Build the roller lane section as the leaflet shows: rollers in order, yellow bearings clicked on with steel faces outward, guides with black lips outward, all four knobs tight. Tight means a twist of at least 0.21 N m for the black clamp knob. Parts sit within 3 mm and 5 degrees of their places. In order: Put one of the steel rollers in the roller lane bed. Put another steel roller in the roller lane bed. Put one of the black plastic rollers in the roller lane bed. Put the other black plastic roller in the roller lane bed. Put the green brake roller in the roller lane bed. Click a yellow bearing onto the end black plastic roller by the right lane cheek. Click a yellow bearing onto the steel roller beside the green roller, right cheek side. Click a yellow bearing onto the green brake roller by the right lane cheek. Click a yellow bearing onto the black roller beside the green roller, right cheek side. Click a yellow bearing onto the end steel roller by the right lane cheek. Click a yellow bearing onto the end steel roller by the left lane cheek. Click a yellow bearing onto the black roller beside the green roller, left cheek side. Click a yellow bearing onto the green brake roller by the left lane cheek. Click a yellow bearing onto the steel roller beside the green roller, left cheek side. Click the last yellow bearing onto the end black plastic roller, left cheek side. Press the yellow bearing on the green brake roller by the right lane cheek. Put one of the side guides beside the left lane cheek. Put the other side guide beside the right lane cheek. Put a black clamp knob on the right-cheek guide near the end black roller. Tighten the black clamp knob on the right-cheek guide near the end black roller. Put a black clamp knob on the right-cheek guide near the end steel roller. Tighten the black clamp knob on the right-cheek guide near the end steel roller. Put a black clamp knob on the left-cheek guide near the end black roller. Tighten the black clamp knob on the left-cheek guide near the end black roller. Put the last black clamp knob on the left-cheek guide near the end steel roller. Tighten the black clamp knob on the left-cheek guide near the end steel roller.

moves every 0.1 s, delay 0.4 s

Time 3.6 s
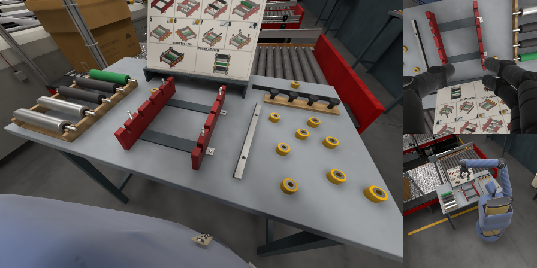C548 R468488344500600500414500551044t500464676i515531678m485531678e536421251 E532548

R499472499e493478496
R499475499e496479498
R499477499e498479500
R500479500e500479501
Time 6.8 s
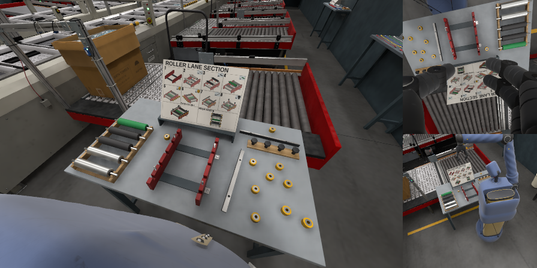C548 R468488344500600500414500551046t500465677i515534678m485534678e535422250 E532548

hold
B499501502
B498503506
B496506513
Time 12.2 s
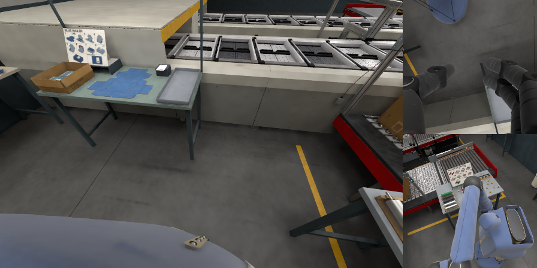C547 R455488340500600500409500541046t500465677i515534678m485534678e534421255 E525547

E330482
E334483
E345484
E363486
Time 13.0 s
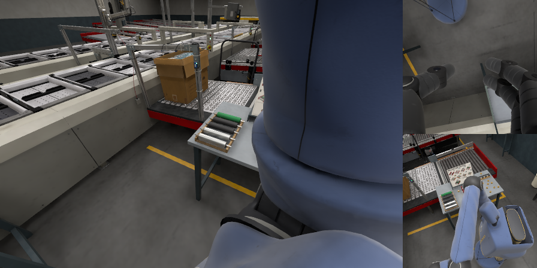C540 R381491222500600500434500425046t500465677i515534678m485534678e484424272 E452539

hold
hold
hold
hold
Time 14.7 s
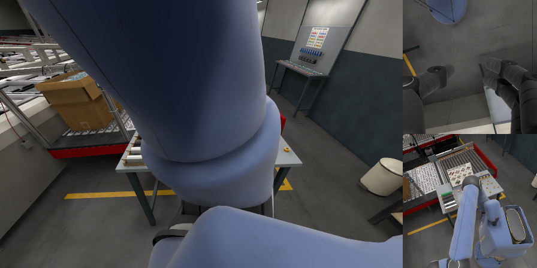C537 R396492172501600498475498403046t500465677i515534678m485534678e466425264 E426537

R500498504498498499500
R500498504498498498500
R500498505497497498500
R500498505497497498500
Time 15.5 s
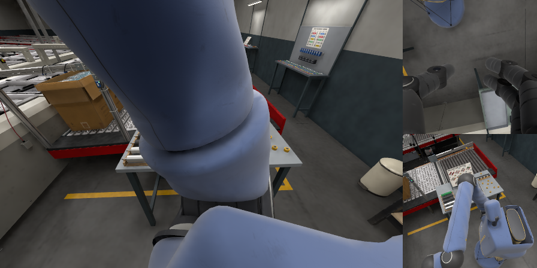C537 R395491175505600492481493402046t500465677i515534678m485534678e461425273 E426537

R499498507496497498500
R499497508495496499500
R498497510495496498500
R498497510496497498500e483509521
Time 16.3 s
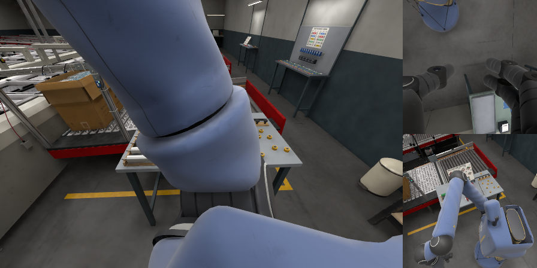C537 R394489181511598483490484402046t500465677i515534678m485534678e450429289 E426537

R496498513494496498500e482514528
R495497514494496498500e480516529
R494498515494496498500e482516529
R495498515494496499500e484516530
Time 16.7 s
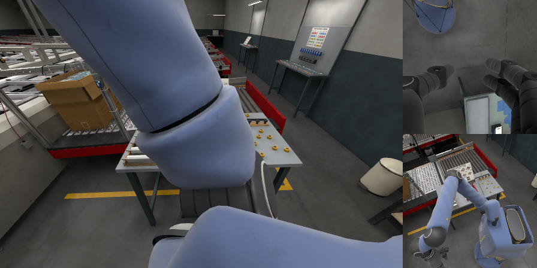C537 R392488187515596476495476403046t500465677i515534678m485534678e444432299 E426537

R495499516494496499500e484518530
R495498517493496499500e484519531
R494499518493496498500e485521531
R493500519493497499500e486522531
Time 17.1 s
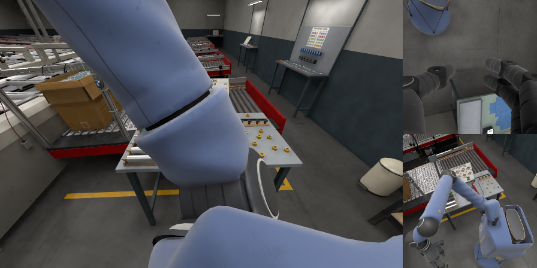C537 R389488194519593468500468405046t500465677i515534678m485534678e437438311 E426537

R492501519493497499500e486523532
R493501520493497499500e487524532
R492501522492497499500e488526533
R492502523492497500500e489528533
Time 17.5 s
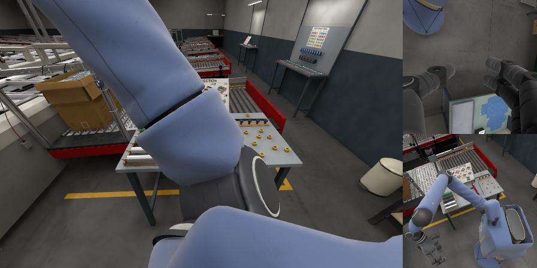C537 R386487202523589460505458409046t500465677i515534678m485534678e430446324 E426537

R492503524492498500500e490528533
R492503524492498500500e491529533
R491504525492498500500e492530533
R491506527492498500500e493532533
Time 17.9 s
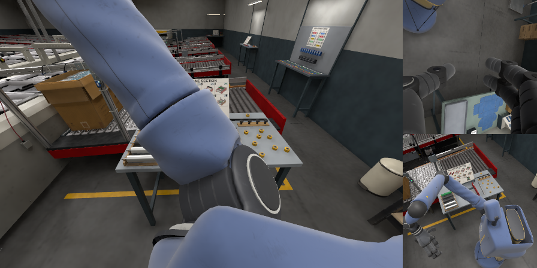C537 R382488212526583451508448415046t500465677i515534678m485534678e424456337 E426537

R491507528492499500500e495533533
R491508528492499501500e497534533
R492508529492499501500e498535532
R492509530493500501500e500536532
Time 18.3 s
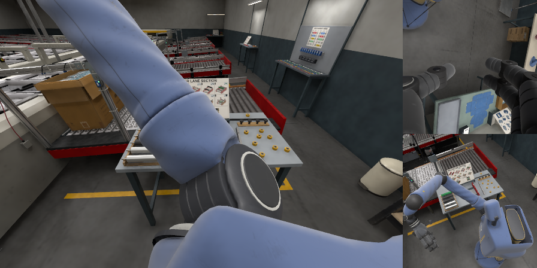C537 R378490223527577442511438422046t500465677i515534678m485534678e421469351 E426537

R491511530493500501500e502536532
R492512531493500501500e504538532
R492513532493501502500e507538531
R492514533493502502500e510538531
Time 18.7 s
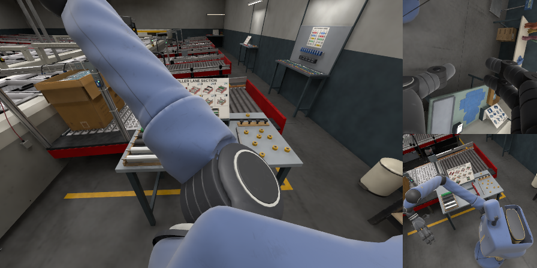C537 R374493236527570434512429431046t500465677i515534678m485534678e419484365 E426537

R494514532493501502500e511538530
R495516533493502502500e512539529
R495518534494502502500e515539529
R496519535494503502500e518539528
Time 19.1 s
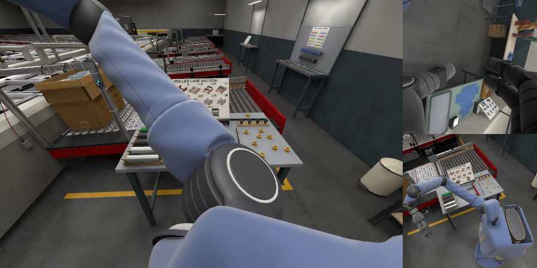C537 R370499250524563426513422439046t500465677i515534678m485534678e420500379 E426537

R496520534494503502500e520537526
R497521535495503502500e522535525
R499521535495504503500e524536524
R500522534496504503500e525535523
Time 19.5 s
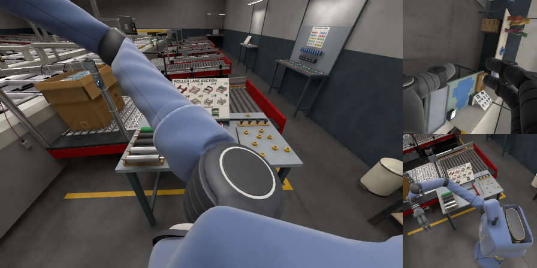C537 R367506265520555419514417446046t500465677i515534678m485534678e425517391 E426537

R501523534496504503500e527532520
R502524534497505502500e529532520
R503525534497505502500e530533519
R504524534498505503500e532528517
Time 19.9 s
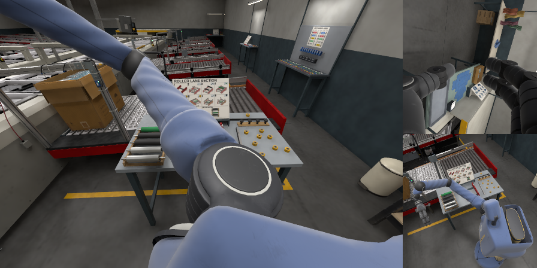C537 R365514279514550414514413452046t500465677i515534678m485534678e434533402 E426537

R506525533498505503500e535527517
R508524533499505502500e535524516
R508526532500506502500e537522515
R509526532500506502500e538521514
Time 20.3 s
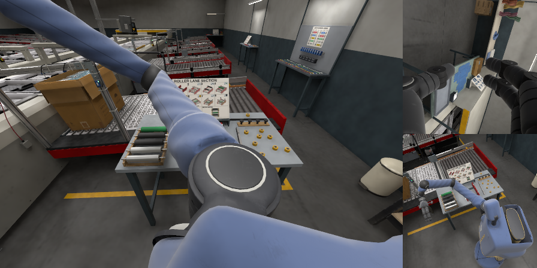C537 R365526296504545411514411456046t500465677i515534678m485534678e445547410 E426537

R511523532500505503500e539518512
R513526531501505502500e538517511
R513525529502506502500e539515509
R514524528502506502500e541511509
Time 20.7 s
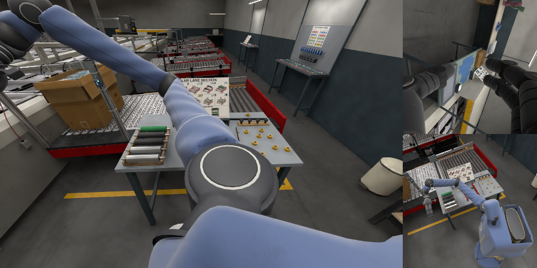C537 R367537311495543410514411456046t500465677i515534678m485534678e460558417 E426537

R516523527503505502500e540508507
R517522527504505501500e540506505
R517521526504505501500e539504504
R518522525504505501500e540503503
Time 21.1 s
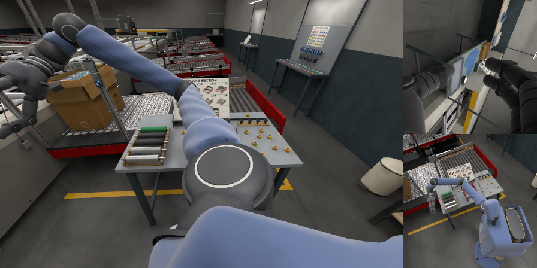C537 R372549325486544411513412454046t500465677i515534678m485534678e477566421 E426537

R518520524505505501500e540498502
R519520523506505501500e539498501
R519518523506505500500e536495501
R519517522506505500500e536493500
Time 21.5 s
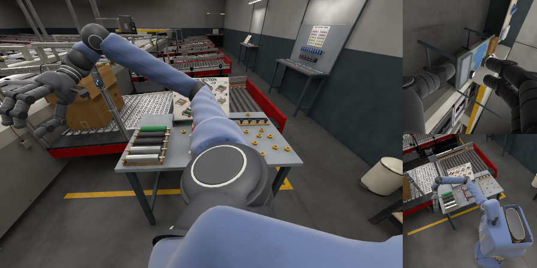C537 R378557336479547414512414450047t500465677i515534678m485534678e493568424 E426537

R519516522506504500500e535490499
R519515521507504499500e533487497
R519514521507504499500e533485496
R518514520507504499500e531484497
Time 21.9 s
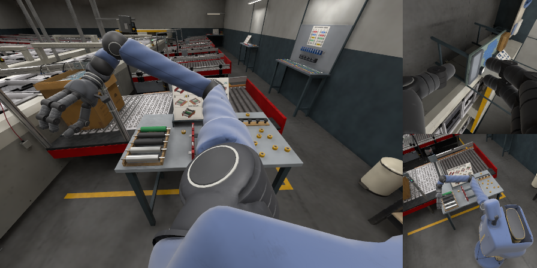C537 R385567347472553420509418443047t500465677i515534678m485534678e510568425 E426537

R518512520507504498500e528483496
R518511519507504498500e526481497
R517510519508504498500
R518510520508504498500
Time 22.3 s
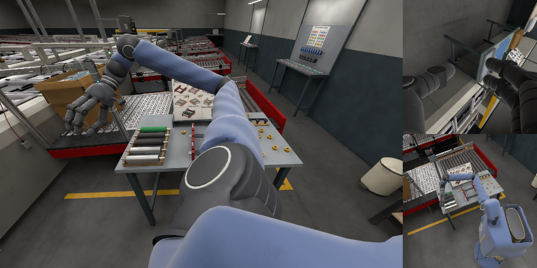C537 R393575358467561428504424435047t500465677i515534678m485534678e524563424 E426537

R517507519508503498500
R516506517508503498500e519477493
R515506516508503497500e518473493
R515505516508502497500e518471493
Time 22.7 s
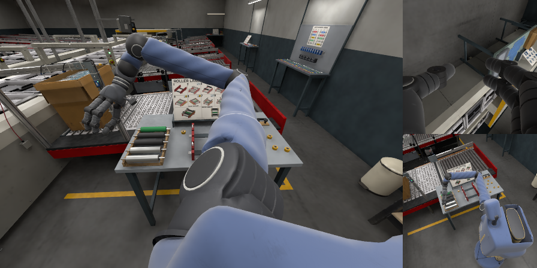C537 R400581367464569437498432427047t500465677i515534678m485534678e535555422 E426537

R514504515508502497500e514470492
R513503513508502497500e512471492
R513502512508501497500e510471492
R512501512508501497500e509469491
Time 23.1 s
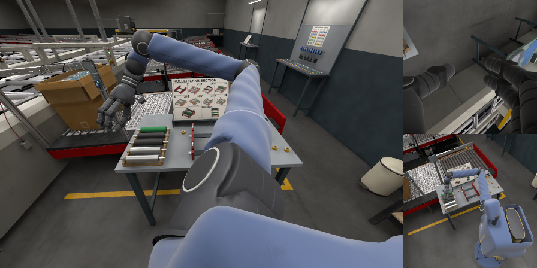C537 R407584376464576446493440420047t500465677i515534678m485534678e544545420 E426537

R512501511508501497500e507471491
R511500510508500497500e505471491
R510499509507500497500e503471491
R508498509507500497500e501471491
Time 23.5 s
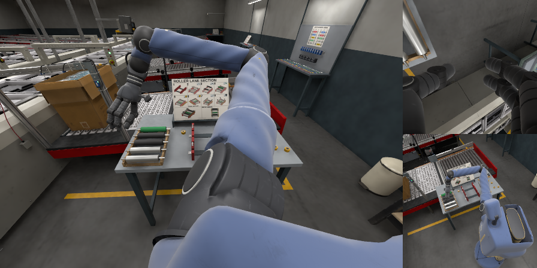C537 R411586382466583455489449415047t500465677i515534678m485534678e549533417 E426537

R508498508508499497500e499473492
R508498506508499497500e498475492
R507498506507499497500e497474491
R506498505507499497500e495477492
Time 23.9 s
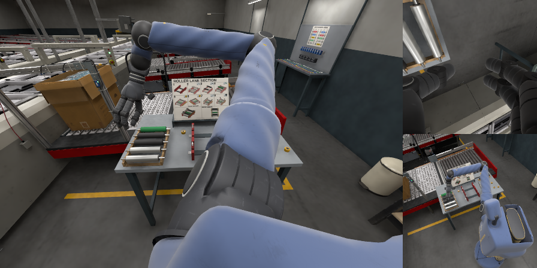C537 R416587387471589465486460409047t500465677i515534678m485534678e551520413 E426537

R505497505507498497500e494478493
R504497504506498497500e493479493
R504497504506498497500e492478492
R503498502506498497500e492480493
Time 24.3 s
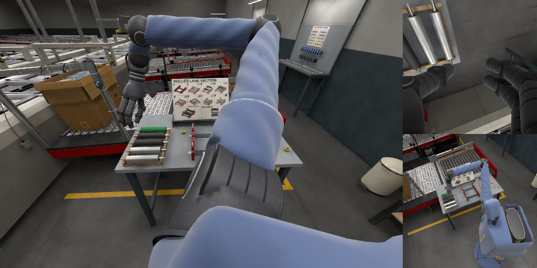C537 R419587391475594475487471405047t500465677i515534678m485534678e551508409 E426537

R502497502506498497500
R502497502506498497500
R502497502506498497500
R501497501505498497500e490483493
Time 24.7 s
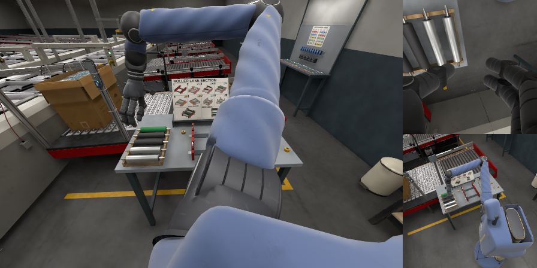C537 R421587394481597483488480403047t500465677i515534678m485534678e548498406 E426537

R501497500505497497500
R500497499505497497500
R499497499504498498500
R500498499504498498500
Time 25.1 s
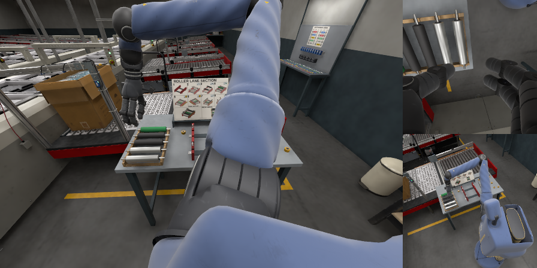C537 R421586395486599491491489401047t500465677i515534678m485534678e544490403 E426537

R500498499504497498500e490487494
R499498499504497498500
R499498498504498498500
R499499498503498498500
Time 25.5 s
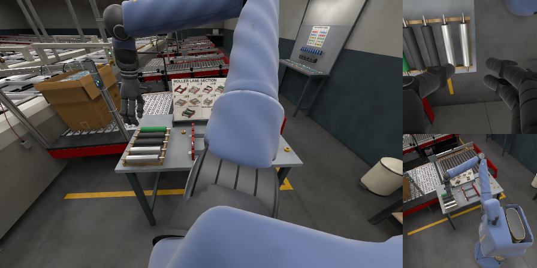C537 R421586396490599496494496400047t500465677i515534678m485534678e539482400 E426537

R499499499503498498500
R499498499503498498500
R499498498503498498500
R499498497502498499500
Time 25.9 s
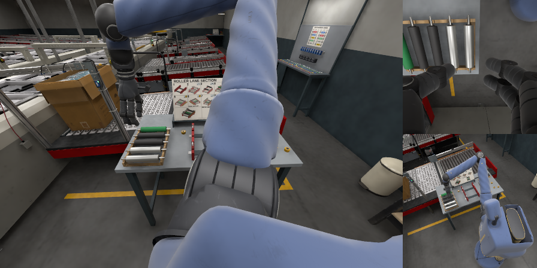C537 R420586396493600502498502400047t500465677i515534678m485534678e534476397 E426537

R499498498502498499500
R499499498502498499500
R499499498502498499500
R499499498502499499500
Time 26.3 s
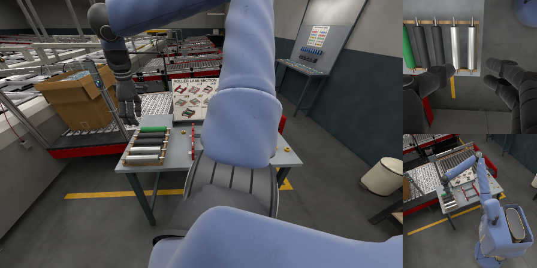C537 R420586396496600506501506400047t500465677i515534678m485534678e530472395 E426537

R500498498501499499500
R500498498501499499500
R500498498501499499500
hold
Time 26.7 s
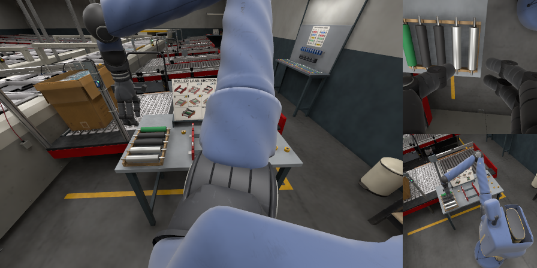C537 R419586396498600508504508400047t500465677i515534678m485534678e527470394 E426537

R500499498501500500500
R500499498
hold
hold
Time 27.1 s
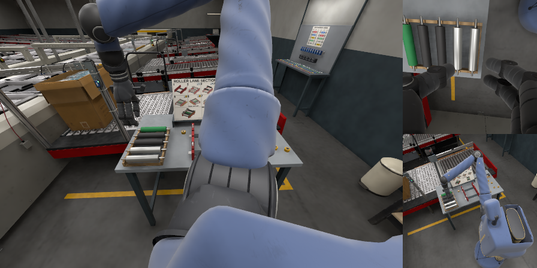C537 R419586396499600510506510401047t500465677i515534678m485534678e524468393 E426537

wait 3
R500498498
hold
hold
R501498498
hold
R501503498
R501512498
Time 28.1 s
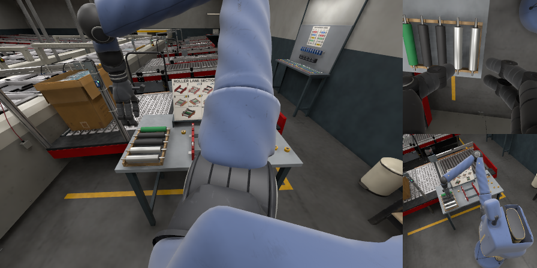C537 R418586395499599510506510401047t500465677i515534678m485534678e524468392 E426537

R501526499
R501542499
R501553498500499500500e484524520
R501559498
R501559498
R502558498
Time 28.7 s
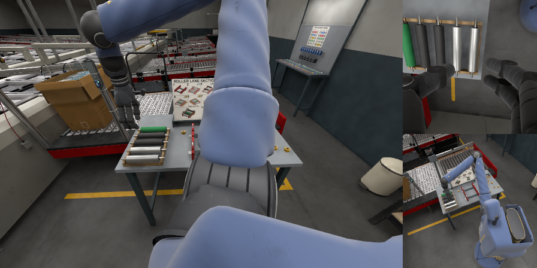C537 R418592396499599510506510401047t500465677i515534678m485534678e522470395 E426537

R502552498
R501540498
R501524498
R501510498
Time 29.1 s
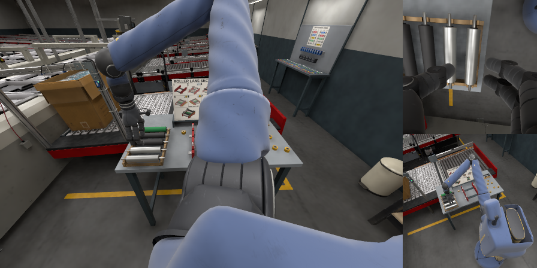C537 R418617395500600510507510401047t500465677i515534678m485534678e514481403 E426537

hold
hold
hold
R494507500
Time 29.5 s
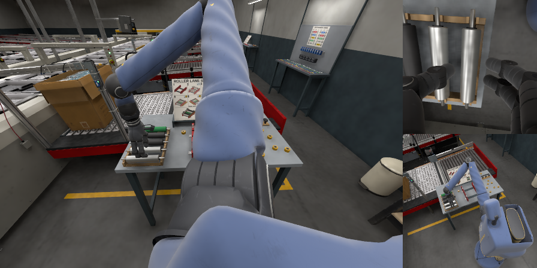C537 R418635395500600510507510401047t500465677i515534678m485534678e507490408 E426537

R487516501
R485524502501499500500
R488527503
R495525502
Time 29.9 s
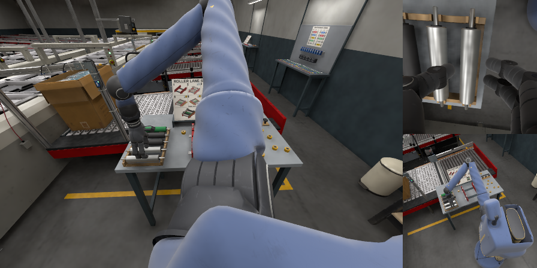C537 R418636395499599510507510401047t500465677i515534678m485534678e507491409 E426537

R499519502
R501509500
hold
hold
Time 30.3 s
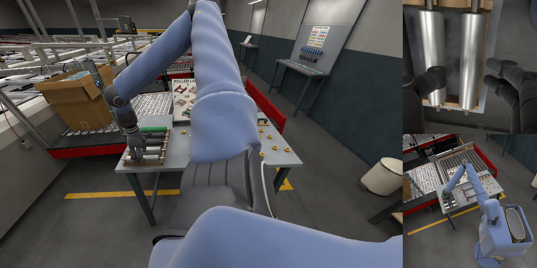C537 R413646396500599511508511401047t500465677i515534678m485534678e497495410 E426537

Rt500504500i500496500m500496500
Rt500512500i500488500m500488500
Rt500512500i500488500m500488500
Rt500501499i500498499m500499499
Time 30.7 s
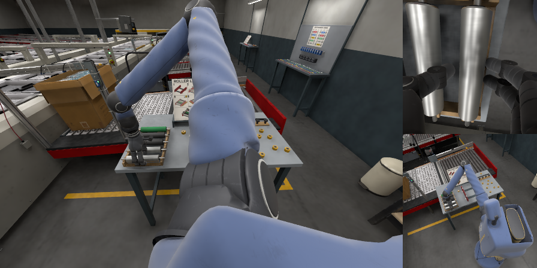C537 R412652397499599511508511401047t500465677i515534678m485534678e495498411 E426537

Rt500510495i500491496m500492496
Rt500521490i500483493m500483493
Rt500527488i500478492m500478492
Rt500525490
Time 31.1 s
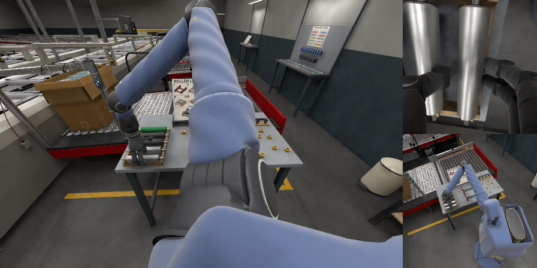C537 R412651397499599511508511401035t500471677i515529679m485529679e495498412 E426537

Rt500526490i500476492m500476492
hold
hold
hold
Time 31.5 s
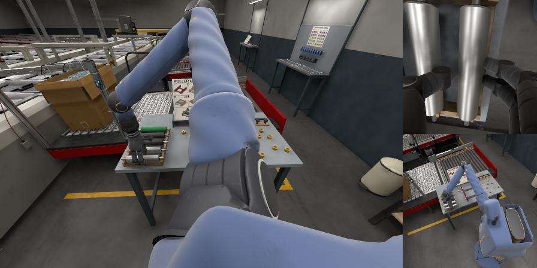C537 R412652397499599511508511401033t500473675i515529678m485529678e495498412 E426537

hold
hold
R500496499
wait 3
R501484499
R502470499
R511465499499500500500e532498501
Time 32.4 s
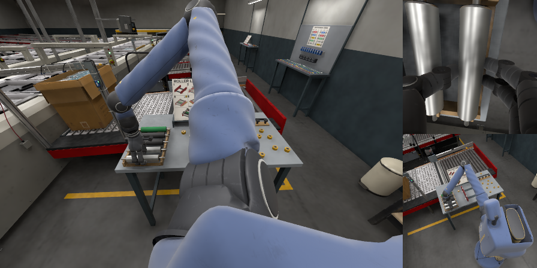C537 R412652397499599511508511401033t500473675i515529678m485529678e495498411 E426537

R522468500e542505503
R529474502499500500500e544506502
R533483503e539498497
R536492503499501499500e529484490
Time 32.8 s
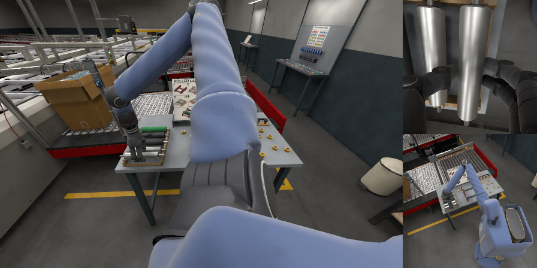C537 R413644397499599511508511401033t500473675i515529678m485529678e498495410 E426537

R538495503e522471482
R540495503499500499500e526474482
R542496503e534486486
R544496505498500500500e537492487
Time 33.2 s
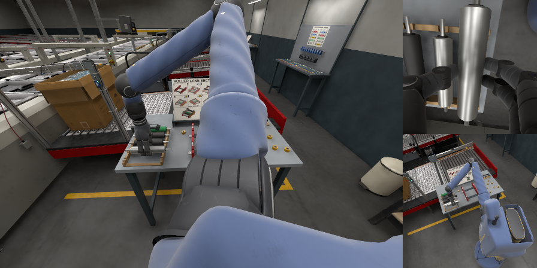C537 R425636398498600509507509401033t500473675i515529678m485529678e517495411 E426537

R546496505
R548496505499500499500
R552496505499500499500
R555495506498500499500
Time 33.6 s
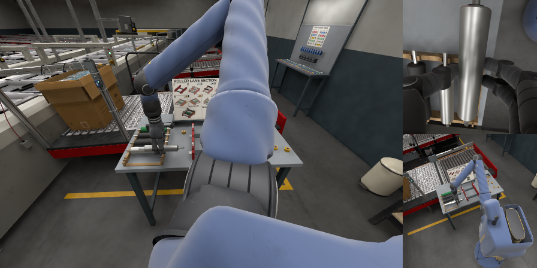C537 R441635401499600508507508401033t500473675i515529678m485529678e530485404 E426537

R557495506
R557496506498501499500e531482472
R557496506e528483471
R557496506499500499500e527485472
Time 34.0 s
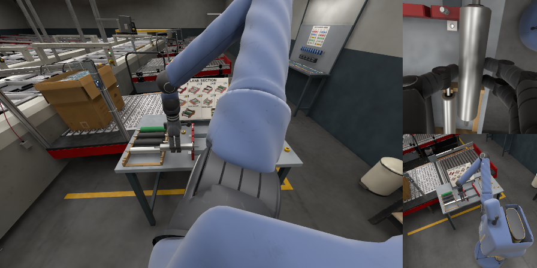C537 R464635404499600505507505400033t500473675i515529678m485528678e546479395 E426537

R557496506499500500500e526488472
R552499506499500500500
R536507503499500499500
R519511501
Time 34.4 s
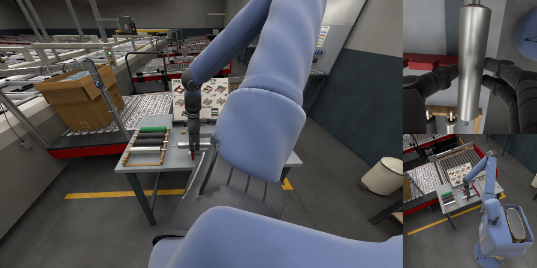C537 R488634407500600502506502400033t500473675i515529678m485528678e561471383 E426537

R506507500
hold
hold
hold
